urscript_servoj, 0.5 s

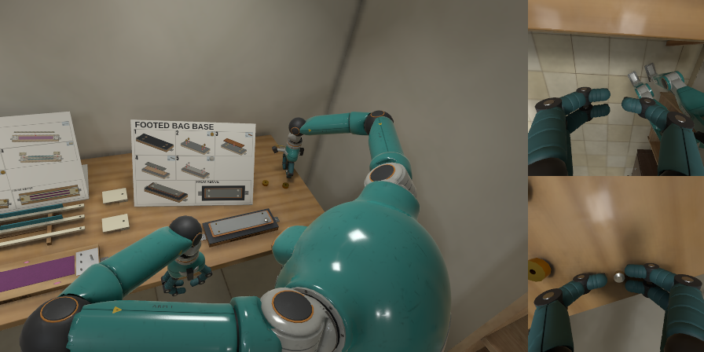R joints 62 83 -72 84 -87 65 -116, 450 -494 799, 0 -1 -100, 65 -76 1, 22, tips 0 -20 130, 12 19 130, -12 19 131. L joints 92 68 -89 131 -97 73 -36, 339 177 880, 0 0 -100, -50 -87 0, 14, tips 0 16 129, 12 -15 131, -12 -15 131. Torso joints 468. Base. Camera -6 478 1700, 38 -65 -66, -79 -60 14
servoj([1.0784, 1.4510, -1.2638, 1.4590, -1.5157, 1.1261, -2.0236]) # right
rq_move(211) # right
set_thumb([0.000, -0.020, 0.130]) # right
set_index([0.012, 0.019, 0.130]) # right
set_middle([-0.012, 0.019, 0.131]) # right
servoj([1.5979, 1.1888, -1.5460, 2.2949, -1.6937, 1.2659, -0.6287]) # left
rq_move(227) # left
set_thumb([0.000, 0.016, 0.129]) # left
set_index([0.012, -0.015, 0.131]) # left
set_middle([-0.012, -0.015, 0.131]) # left
set_torso([0.468])
set_base([0.000, 0.000, 0.0000])

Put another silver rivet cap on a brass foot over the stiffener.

servoj([1.0771, 1.4489, -1.2642, 1.4563, -1.5168, 1.1240, -2.0243]) # right
rq_move(235) # right
set_thumb([0.000, -0.015, 0.130]) # right
set_index([0.012, 0.012, 0.130]) # right
set_middle([-0.012, 0.012, 0.131]) # right
set_thumb([0.000, 0.016, 0.130]) # left
set_base([0.000, 0.000, 0.0002])
